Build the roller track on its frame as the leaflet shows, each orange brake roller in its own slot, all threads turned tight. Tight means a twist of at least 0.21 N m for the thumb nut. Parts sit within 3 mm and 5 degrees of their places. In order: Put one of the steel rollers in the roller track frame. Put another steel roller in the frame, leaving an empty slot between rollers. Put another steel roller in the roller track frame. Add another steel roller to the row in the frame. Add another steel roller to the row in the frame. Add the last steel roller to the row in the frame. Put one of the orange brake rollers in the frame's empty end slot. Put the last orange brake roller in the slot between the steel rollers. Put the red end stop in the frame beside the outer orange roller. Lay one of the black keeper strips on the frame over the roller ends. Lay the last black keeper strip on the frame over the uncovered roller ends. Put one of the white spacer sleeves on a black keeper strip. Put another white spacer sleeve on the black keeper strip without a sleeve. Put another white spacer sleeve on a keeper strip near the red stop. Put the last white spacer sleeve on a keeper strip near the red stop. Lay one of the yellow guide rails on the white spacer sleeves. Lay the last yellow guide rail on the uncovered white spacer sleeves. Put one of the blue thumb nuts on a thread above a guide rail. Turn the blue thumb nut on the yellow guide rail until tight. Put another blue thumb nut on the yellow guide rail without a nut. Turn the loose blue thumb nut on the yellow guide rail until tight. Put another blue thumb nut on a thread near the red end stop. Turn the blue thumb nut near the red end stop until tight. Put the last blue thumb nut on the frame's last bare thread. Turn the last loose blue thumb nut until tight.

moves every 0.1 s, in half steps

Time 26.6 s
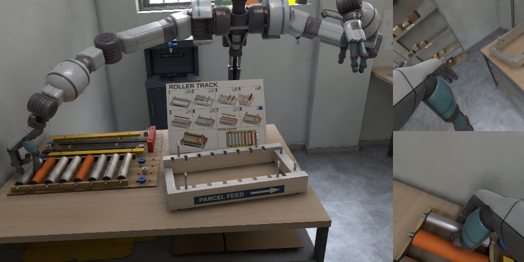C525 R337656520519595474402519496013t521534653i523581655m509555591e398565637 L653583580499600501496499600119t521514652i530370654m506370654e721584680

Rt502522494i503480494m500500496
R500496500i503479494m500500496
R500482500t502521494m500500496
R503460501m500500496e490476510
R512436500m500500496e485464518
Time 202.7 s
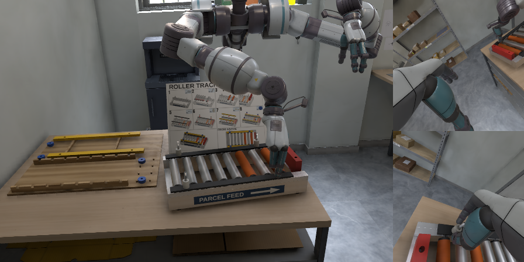C525 R563640479501600500478500402012t521535653i523581655m509554584e482551576 L653583580499600501496499600119t521514652i530370654m506370654e721585680

R498460501t500500501m500500503
R493434504m499500503e483458502
R483420511t500498501i499502500e470446507
R453438531500498500500t500495500i499505500m500500503e435456515
R422472550503496501500m500500503e403472526
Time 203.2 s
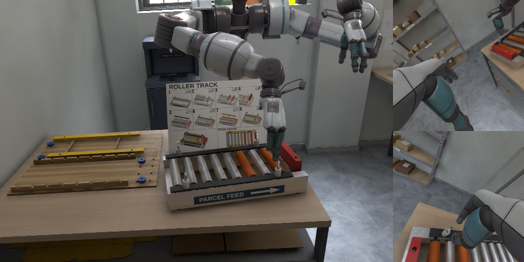C525 R559624482501600499479499402015t521533654i523583655m508554590e474541577 L654583580499600500496500600119t521514652i530370654m506370654e721584680

R403498560503496501500e389486534
R400498559502496499500m500500502e390486540
R403500560502496499500e393488545
R406502561503496501500e397492550
R406500561503496501500e402492554
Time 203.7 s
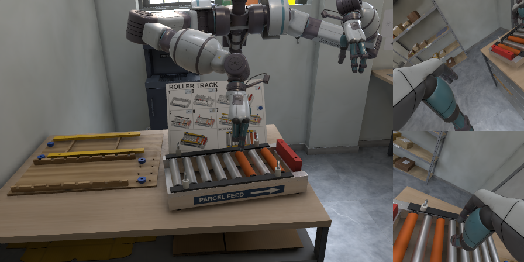C525 R533623498501600499483499402020t521530653i522586655m509554592e446538588 L653583580499600500496499600119t521514652i530370654m506370654e721585680

R403500560503496501500e403494560
R401502561503496501500e404496566
R401504561502496499500e409498571
R404500562502496499500e412498576
R404502562503496501500e415502579
